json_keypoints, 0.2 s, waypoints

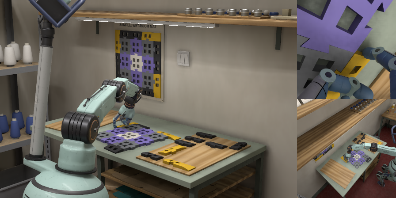R 600 429 11, 3 41 -91, 7 91 41, 54, tips 0 28 103, 34 17 147, -34 16 147. Base. Camera -1078 -1336 749, 71 66 -23, 68 -73 0
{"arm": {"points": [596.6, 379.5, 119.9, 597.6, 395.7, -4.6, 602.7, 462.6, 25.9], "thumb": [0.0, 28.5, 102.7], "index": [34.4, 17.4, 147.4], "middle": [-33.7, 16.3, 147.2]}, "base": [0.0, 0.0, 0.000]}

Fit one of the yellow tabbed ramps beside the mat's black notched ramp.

{"arm": {"points": [596.6, 379.4, 120.2, 597.3, 391.0, -6.5, 603.1, 467.2, 28.4], "thumb": [0.0, 28.4, 101.9], "index": [44.9, 23.4, 147.4], "middle": [-45.7, 23.3, 147.1]}, "base": [0.0, 0.1, 0.000]}
